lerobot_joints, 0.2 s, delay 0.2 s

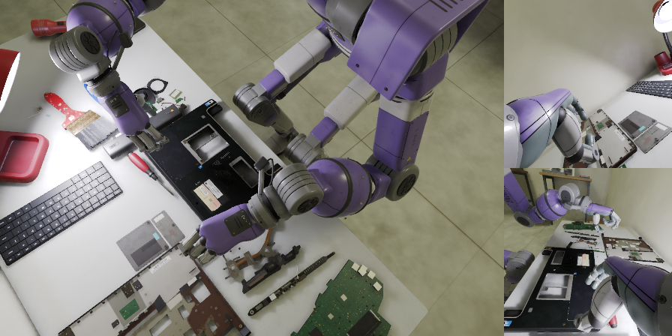R joints 86 39 -40 102 89 -90 -18, 485 -106 99, -42 2 -91, 29 95 -11, 60, tips 15 10 124, 21 84 125, 4 84 125, -12 85 121. L joints 42 22 -4 130 16 -56 12, 581 177 110, 48 -13 -87, -86 13 -50, 17, tips 17 -24 106, 17 -67 108, 6 -44 74, -10 -40 66. Torso joints 101. Base. Camera 655 340 788, -35 -30 -89, -76 65 8
{"right_j1.pos": 85.6, "right_j2.pos": 39.5, "right_j3.pos": -39.8, "right_j4.pos": 102.2, "right_j5.pos": 89.3, "right_j6.pos": -89.8, "right_j7.pos": -17.6, "right_grip.pos": 62, "right_thumb_x.pos": 15.2, "right_thumb_y.pos": 9.6, "right_thumb_z.pos": 123.9, "right_index_x.pos": 21.1, "right_index_y.pos": 84.4, "right_index_z.pos": 125.3, "right_middle_x.pos": 3.7, "right_middle_y.pos": 84.2, "right_middle_z.pos": 125.3, "right_ring_x.pos": -12.4, "right_ring_y.pos": 85.0, "right_ring_z.pos": 121.3, "left_j1.pos": 42.0, "left_j2.pos": 22.3, "left_j3.pos": -4.3, "left_j4.pos": 130.1, "left_j5.pos": 15.9, "left_j6.pos": -55.9, "left_j7.pos": 12.4, "left_grip.pos": 17, "left_thumb_x.pos": 16.7, "left_thumb_y.pos": -23.9, "left_thumb_z.pos": 106.5, "left_index_x.pos": 17.2, "left_index_y.pos": -67.2, "left_index_z.pos": 107.7, "left_middle_x.pos": 6.5, "left_middle_y.pos": -43.8, "left_middle_z.pos": 73.9, "left_ring_x.pos": -9.8, "left_ring_y.pos": -40.1, "left_ring_z.pos": 65.6, "t1.pos": 101.5, "forward.pos": 0.0, "left.pos": 0.0, "turn_left.pos": 0.0}

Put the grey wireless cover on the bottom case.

{"right_j1.pos": 86.3, "right_j2.pos": 38.9, "right_j3.pos": -38.0, "right_j4.pos": 96.9, "right_j5.pos": 93.3, "right_j6.pos": -90.7, "right_j7.pos": -4.9, "right_grip.pos": 63, "right_thumb_x.pos": 15.3, "right_thumb_y.pos": 9.5, "right_thumb_z.pos": 123.9, "right_index_x.pos": 21.1, "right_index_y.pos": 84.1, "right_index_z.pos": 125.0, "right_middle_x.pos": 3.9, "right_middle_y.pos": 85.1, "right_middle_z.pos": 125.9, "right_ring_x.pos": -12.4, "right_ring_y.pos": 84.7, "right_ring_z.pos": 121.3, "left_j1.pos": 45.3, "left_j2.pos": 19.6, "left_j3.pos": -6.9, "left_j4.pos": 129.1, "left_j5.pos": 13.6, "left_j6.pos": -62.4, "left_j7.pos": 14.2, "left_grip.pos": 11, "left_thumb_x.pos": 17.1, "left_thumb_y.pos": -27.6, "left_thumb_z.pos": 106.0, "left_index_x.pos": 17.5, "left_index_y.pos": -64.6, "left_index_z.pos": 106.7, "left_middle_x.pos": 5.7, "left_middle_y.pos": -43.6, "left_middle_z.pos": 73.8, "left_ring_x.pos": -9.8, "left_ring_y.pos": -40.1, "left_ring_z.pos": 65.8, "t1.pos": 101.5, "forward.pos": 0.0, "left.pos": 0.2, "turn_left.pos": 0.0}
